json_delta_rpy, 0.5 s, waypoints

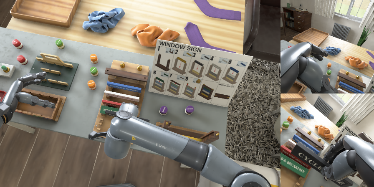R 506 -175 1070, 11 -4 -99, 94 -31 12, 7, tips 16 35 123, 25 58 124, 6 59 125, -13 42 57. L 576 80 1221, 24 -70 -67, -94 -35 3, 96, tips 17 13 122, 29 -106 123, 6 -107 125, -18 -107 121. Base. Camera 293 -209 1858, 36 -3 -93, -8 -100 0

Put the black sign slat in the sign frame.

{"right": {"position": {"x": -12.8, "y": -97.7, "z": 59.7}, "rotation": {"roll": 0.1, "pitch": 1.4, "yaw": 0.7}, "grip": 0.00, "thumb": {"thumb_x": 1.9, "thumb_y": 17.0, "thumb_z": -6.0}, "index": {"index_x": -1.1, "index_y": -7.5, "index_z": -2.8}, "middle": {"middle_x": 0.0, "middle_y": -7.1, "middle_z": -3.9}, "ring": {"ring_x": 0.2, "ring_y": -0.7, "ring_z": 0.5}}, "left": {"position": {"x": -0.2, "y": -0.2, "z": 0.1}, "rotation": {"roll": 0.1, "pitch": 0.0, "yaw": 0.0}}, "base": {"forward": -0.1, "left": 0.0, "turn_left": 0.0}}
